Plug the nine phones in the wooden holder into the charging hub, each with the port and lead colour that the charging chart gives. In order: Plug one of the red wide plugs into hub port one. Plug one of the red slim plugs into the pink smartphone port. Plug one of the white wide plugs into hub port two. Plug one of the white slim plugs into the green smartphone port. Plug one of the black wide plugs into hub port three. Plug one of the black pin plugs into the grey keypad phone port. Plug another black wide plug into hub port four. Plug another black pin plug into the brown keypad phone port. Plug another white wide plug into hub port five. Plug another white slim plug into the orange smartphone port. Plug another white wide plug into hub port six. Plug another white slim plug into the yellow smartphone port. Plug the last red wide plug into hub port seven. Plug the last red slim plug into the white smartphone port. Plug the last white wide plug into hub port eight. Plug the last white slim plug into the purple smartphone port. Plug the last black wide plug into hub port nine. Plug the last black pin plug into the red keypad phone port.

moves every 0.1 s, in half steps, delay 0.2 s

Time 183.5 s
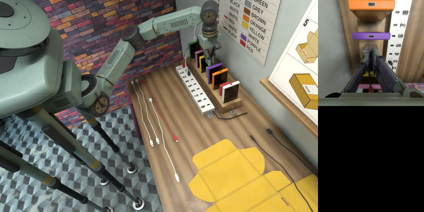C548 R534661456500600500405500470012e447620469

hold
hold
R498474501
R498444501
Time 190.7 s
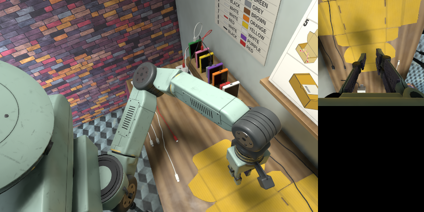C548 R538654305500600501405500469027e480607372

R578534391e605516419
R578532391e592512414
R578532391
R578534391
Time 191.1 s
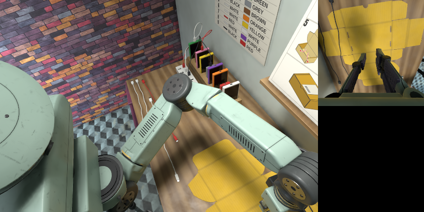C548 R553660282499600501405499470026e503611355

R575542397
R569554405
R550576432
R533596459
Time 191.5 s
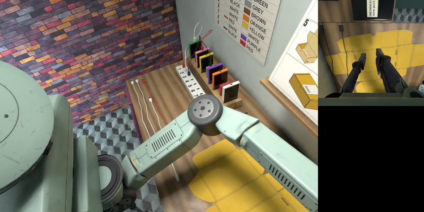C548 R568669260499600500405499470027e518616334

R532598488
R539586506
R557552520
R570520524
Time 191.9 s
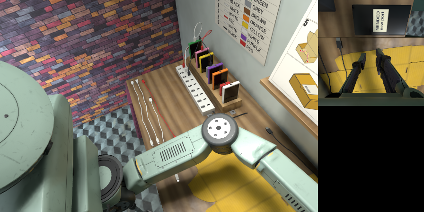C548 R576688255499600500405500470027e523626328

R576502527
R576500527
R568502524
R554500520
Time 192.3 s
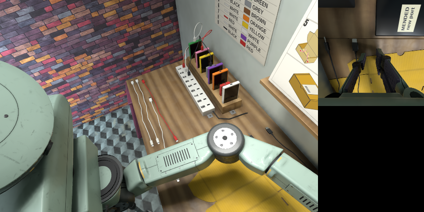C548 R591690260499600500405499470027e525630321

R530500511
hold
hold
hold
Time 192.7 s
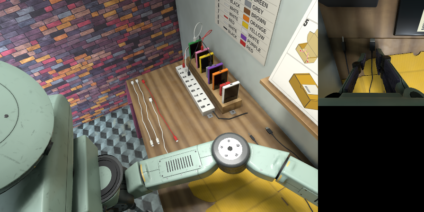C548 R599690263500600500405500470027e526631316

hold
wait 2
R502512490500502500497
R503522482500504500500
R503520485500504500485
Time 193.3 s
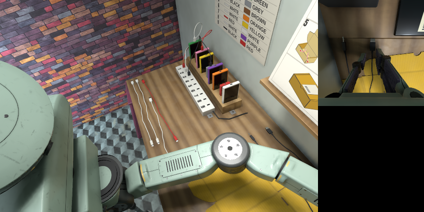C548 R599690263500600500405500470027e526631316

hold
hold
hold
hold
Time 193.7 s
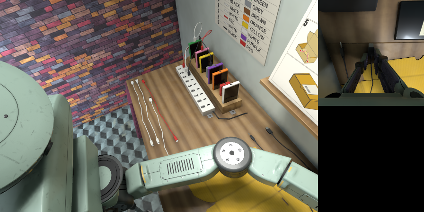C548 R599693260500600500404500472015e527633314

R490490498
R475480492
R448480482
R424490475
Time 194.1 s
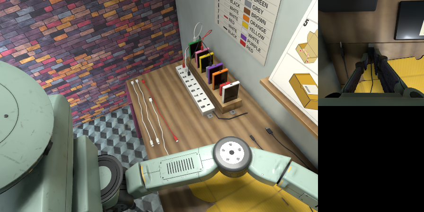C548 R598692260500600500404500472015e526631316

R412498470
R412492470
R427456476
R448414482498498504500
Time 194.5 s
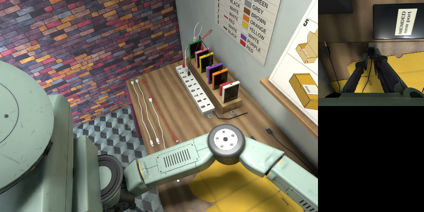C548 R582690255501600500404501472015e524627325

R470380489495486504500
R485366495490470503500
R490362495481446503500
R488362492474426501500
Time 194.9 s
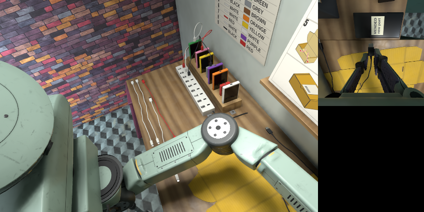C548 R573672252500600498406499466015e520617327

R485368492472416501500e473466530
R484370490472414501500e482488528
R482374491473418505500e483482517
R479368491471418512500e487476506
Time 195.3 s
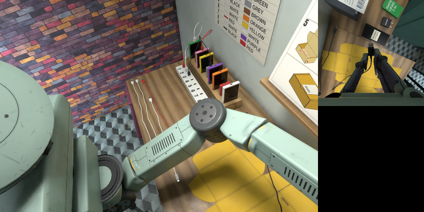C548 R570643250506598481436489424015e515609333

R477366491467420520500e484470500
R477374491464424525500e487476500
R478376490457426526500e488484508
R477378488450426527500e489496518
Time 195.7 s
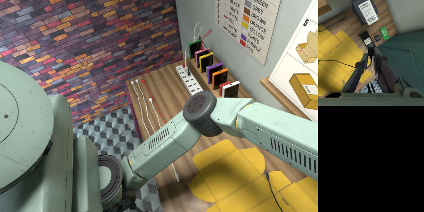C548 R565616249512593465490466406015e512603334

R477382488446426523500e494514526
R477384491443424517500e489512536
R470392507444422511500e480510548
R459410532452426509500e464500559
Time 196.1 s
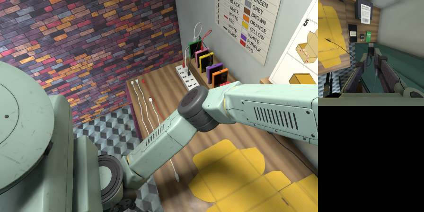C548 R560590246521579442543439434015e509603339

R451446565468438512500e447496571
R446482591483452514500e438496576
R445502602490460516500e436500573
R443506603491462518500e435502568
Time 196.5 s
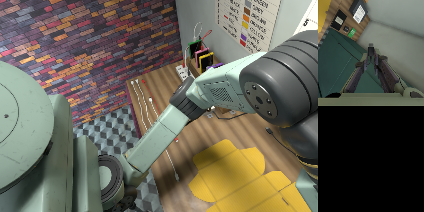C548 R551575256547563438570431482015e499603353

R441506603491462518500e431506564
R442506605491464518500e424506562
R442506605490464516500e410504561
R440504606489462515500e409508556
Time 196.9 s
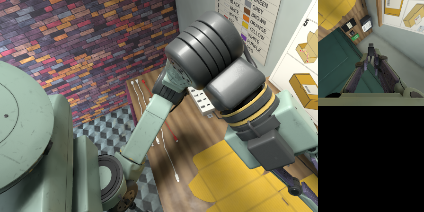C548 R539576277556565448579439508015e485604368

R441504603488464513500e416518550
R442504605485464513500e401516547
R443506603485464510500e379512543
R440504606484464509500e361510534
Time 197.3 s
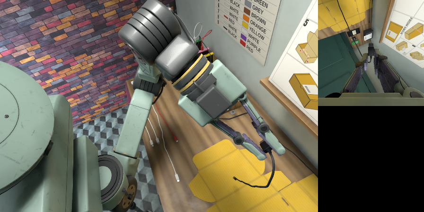C548 R527576299562566457578448534015e465607379

R442504605485466507500e351508522
R443508606488468508500e346508507
R444520608494474508500e357514495
R450530611498482510500e382520490
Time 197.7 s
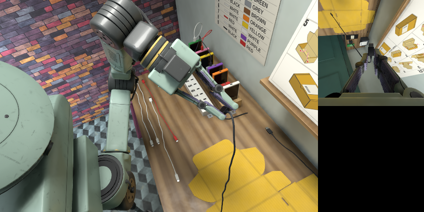C548 R515577322569565467568458559015e435609385

R457546616507490515500e402518486
R464560615517500520500e429516487
R471576614525512523500e457516492
R478584613532518525500e467504489
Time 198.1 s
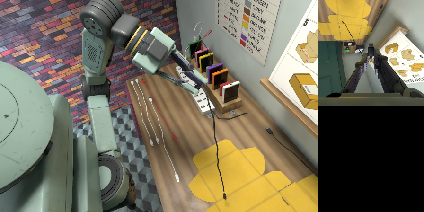C548 R505585345566571476565462566015e413614383

R481588613536520527500e467496486
R480586612536520527500e471490485
R480588612538522526500e472486482
R481592613539524524500e477496488
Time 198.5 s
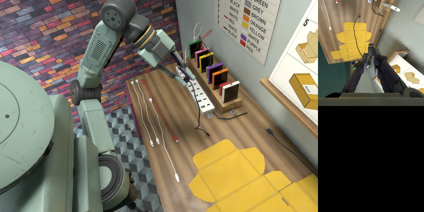C548 R501602369550585485579462548015e407615381

R481592611535532523500e482498491
R484592605531540521500e493510501
R486598604527552519500e498514504
R489602601523564517500e509528513
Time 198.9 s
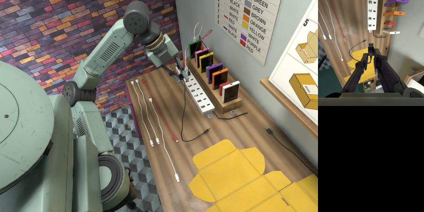C548 R497621392534594498592467522015e403615380

R490602593516576518500e519522516
R493602585510584518500e530518519
R497598576510590518500e537508519
R497594571510592518500e545518522
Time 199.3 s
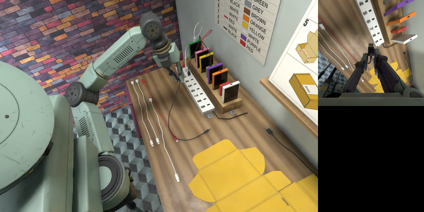C548 R494643412521598497594479472015e406620383

R497596568513592518500e544520521
R499598564513586515500e537516516
R500608552513572512500e526526515
R501612538509552508500e509542511
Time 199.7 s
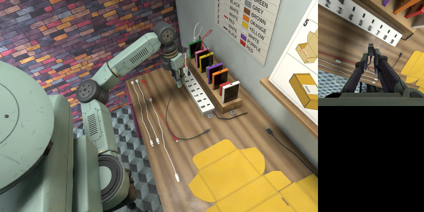C548 R493663427506600495559492420015e415624387

R503596519507530502500e501544510
R504570507
R503536500
hold
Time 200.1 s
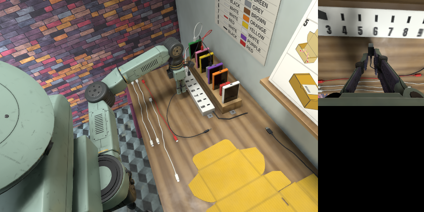C548 R493684434500600499530499405015e416632388

hold
hold
hold
hold
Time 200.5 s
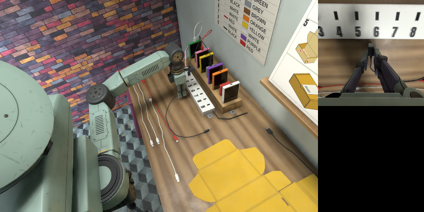C548 R493687434500600500530500405015e415633388

hold
hold
hold
hold
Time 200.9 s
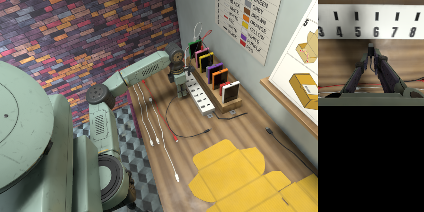C548 R493687434500600500530500405015e415633389

hold
R510504502
R518506506
R518502506501500502500
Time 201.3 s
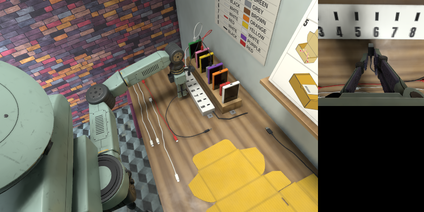C548 R493687434500600500530500405015e416633389

R512494505
R511486504
R515480505
R518478506
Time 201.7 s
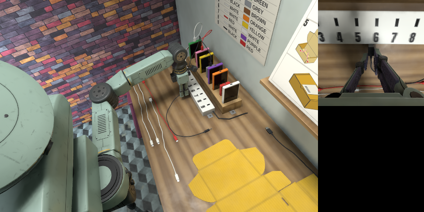C548 R496687435499600500530500405015e419632389

R521482506500500497505
R521486506
R521488506
R521490506
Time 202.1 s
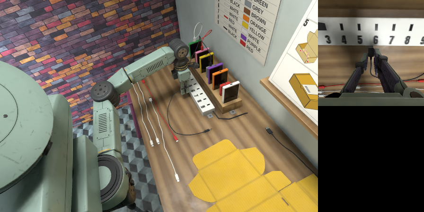C548 R499683436499600499530500405016e423630390

R521492506
R514496504
R507496502502500499490
R497482497
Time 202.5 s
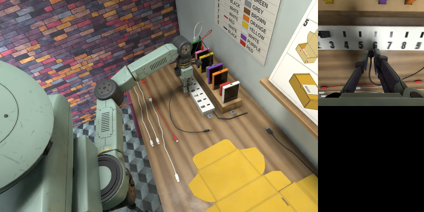C548 R502681437499600499530500405015e427630390

R489462496500504497500
R484438500500514500500
R488428505498530501500
R503450516498556501500
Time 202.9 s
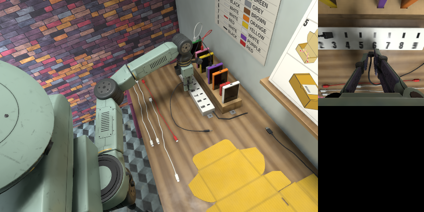C548 R501676437500600500528500404015e425626389

R518478527500580503500
R524496532500590503500
R527498532501594502500
R526498533503590503500
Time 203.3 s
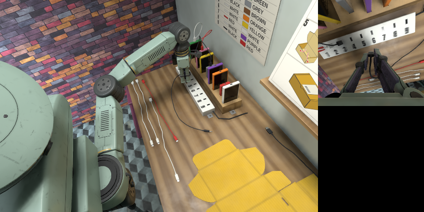C548 R502667441499600500484499401014e433624390

R526496533504592502500
R526496533503592500500
R524500535503590500500
R514520538501568502500
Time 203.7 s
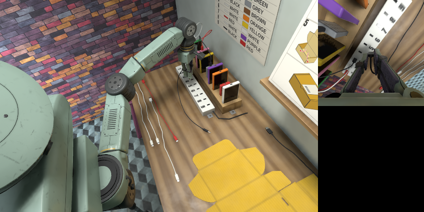C548 R508666447498600502427500432014e442624390

R502540543503544500500
R494548542503522500500
R492540533
R494524518
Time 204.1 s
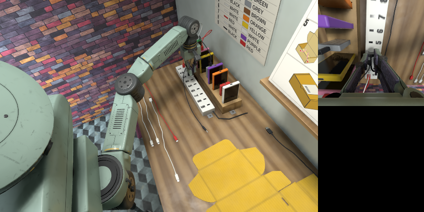C548 R510672456499600503405500469014e449628390

hold
R498500501
hold
hold
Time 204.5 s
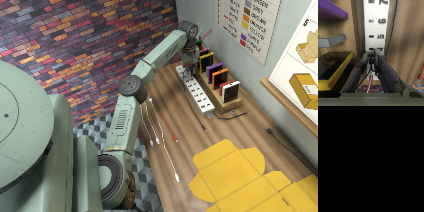C548 R509676459498600504405500470014e450629390

hold
hold
R500500500497500500500
R502502499496500498500
R502504499493500498500
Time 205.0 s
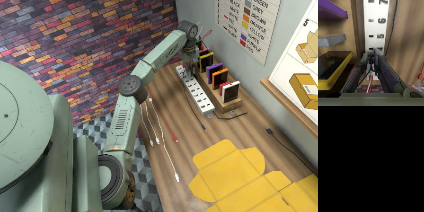C548 R509676459498600504405500470014e451630390

R502506499493500498500
R500506500493500498500
R500506500493500498500
R500504500493500498500
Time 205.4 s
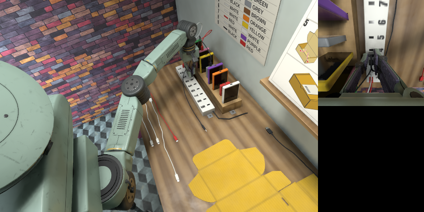C548 R509677459500600499405500470014e454630390

R500504500493500498500
R500506500495500497500
R502506499495500497500
R500506500496500498500
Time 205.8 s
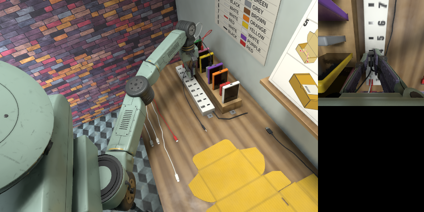C548 R509678459502600494405500470014e457631389

R500508500
R500510500
R500510500
R500512500
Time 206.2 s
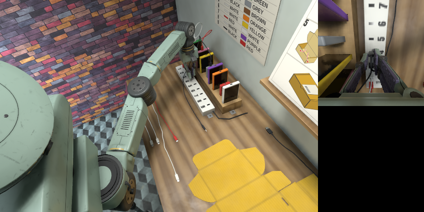C548 R509679459503600492405500470014e459632389

R500516500
R500520500
R500522500
R501522502
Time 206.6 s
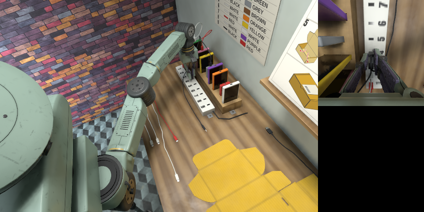C548 R509680459503600492405500470014e458633389

hold
hold
R500504500
R500498500
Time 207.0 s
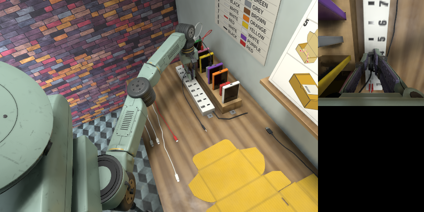C548 R509681459503600492405500470014e458633389

R500496500
hold
hold
R500496500500500500513
hold
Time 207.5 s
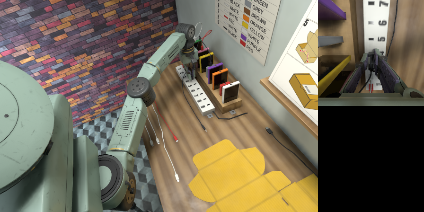C548 R509681459502600492405500470014e458633389

hold
hold
hold
hold
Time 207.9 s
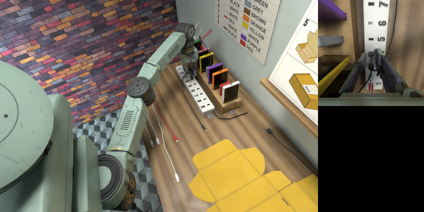C548 R509681459502600492405500470028e458633389

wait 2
R509492479
R515478459
R515448450
R515420453503500500500
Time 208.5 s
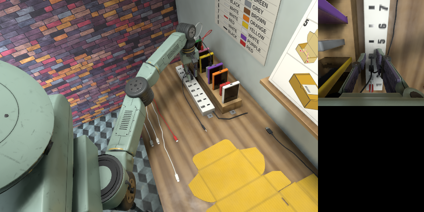C548 R511679455502600492405500470028e453632390

R509394471507500502500
R504380486508500504515
R502380477505500503500
R504404452505500503500
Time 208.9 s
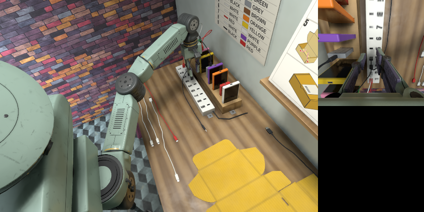C548 R512659448501600497405500470028e450622388

R504450418504500502500
R503498392
R504524378
R506530371
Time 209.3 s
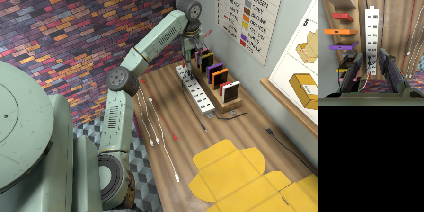C548 R513647433500600500405500470043e441615387

R506530369
R506530371
R506530374
R507530381
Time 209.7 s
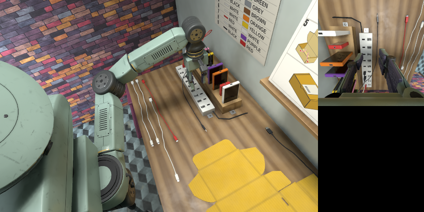C548 R514653406500600501405500470043e429617387

R503524405
R503516432
R501508465
hold
